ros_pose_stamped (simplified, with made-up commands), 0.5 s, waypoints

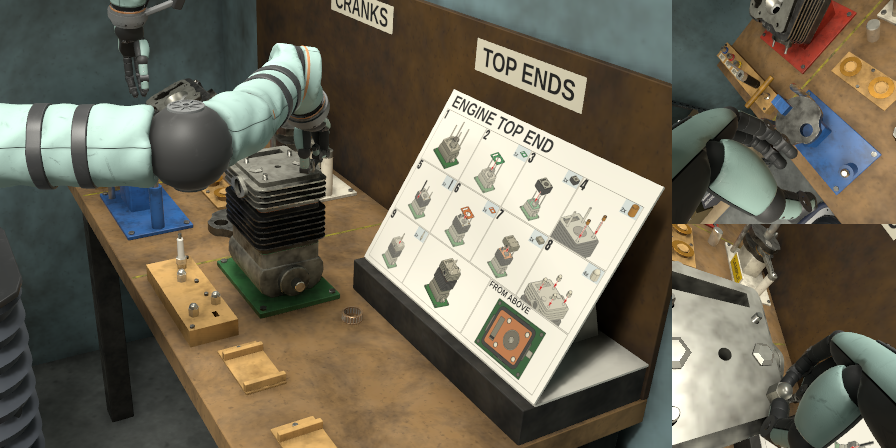R 618 -110 990, -1 -1 -100, 75 66 -1, 3, tips 14 28 89, 15 51 91, 6 37 60. L 455 230 1047, -1 -42 -91, 0 -91 42, 32, tips 13 -16 105, 20 -61 105, 5 -62 105. Base. Camera 95 -1165 1477, 42 79 -44, 89 -46 2
right_pose: {position: {x: 0.6177, y: -0.1103, z: 0.9904}, orientation: {x: -0.415, y: -0.910, z: 0.007, w: 0.001}}
right_gripper: {position: 0.0034}
right_thumb: {thumb_x: 0.0135, thumb_y: 0.0278, thumb_z: 0.0892}
right_index: {index_x: 0.0148, index_y: 0.0511, index_z: 0.0913}
right_middle: {middle_x: 0.0056, middle_y: 0.0366, middle_z: 0.0595}
left_pose: {position: {x: 0.4551, y: 0.2297, z: 1.0470}, orientation: {x: 0.976, y: -0.002, z: -0.005, w: 0.216}}
left_gripper: {position: 0.0325}
left_thumb: {thumb_x: 0.0128, thumb_y: -0.0164, thumb_z: 0.1049}
left_index: {index_x: 0.0203, index_y: -0.0612, index_z: 0.1054}
left_middle: {middle_x: 0.0051, middle_y: -0.0618, middle_z: 0.1053}
base: {forward: 0.0000, left: 0.0000, turn_left: 0.000}

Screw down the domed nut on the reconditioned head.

right_pose: {position: {x: 0.6151, y: -0.1127, z: 0.9907}, orientation: {x: -0.830, y: -0.558, z: 0.002, w: 0.003}}
right_gripper: {position: 0.0000}
right_thumb: {thumb_x: 0.0150, thumb_y: 0.0340, thumb_z: 0.0863}
right_index: {index_x: 0.0166, index_y: 0.0431, index_z: 0.0876}
right_middle: {middle_x: 0.0056, middle_y: 0.0366, middle_z: 0.0556}
left_pose: {position: {x: 0.4550, y: 0.2293, z: 1.0471}, orientation: {x: 0.976, y: -0.002, z: -0.005, w: 0.216}}
left_gripper: {position: 0.0326}
left_thumb: {thumb_x: 0.0124, thumb_y: -0.0161, thumb_z: 0.1049}
left_index: {index_x: 0.0205, index_y: -0.0614, index_z: 0.1058}
left_middle: {middle_x: 0.0050, middle_y: -0.0621, middle_z: 0.1052}
base: {forward: 0.0000, left: -0.0001, turn_left: -0.001}
